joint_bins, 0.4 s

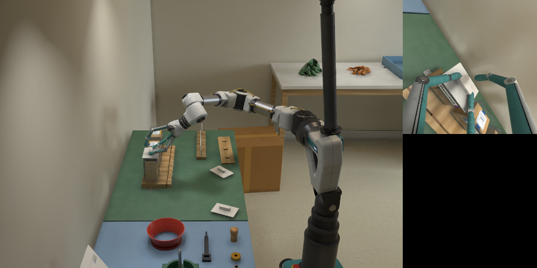R joints 101 58 -78 98 -127 69 -67, 783 -301 181, 78 -12 -61, 16 -91 38, 44, tips 0 -31 199, 17 10 197, -28 20 200. Torso joints 237. Base. Camera 809 1618 1156, -13 -89 -43, -99 14 0

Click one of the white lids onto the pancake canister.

130 128 126 130 128 129 129 43 128 128 128 128 128 128 127 130 128 128 128 128 128
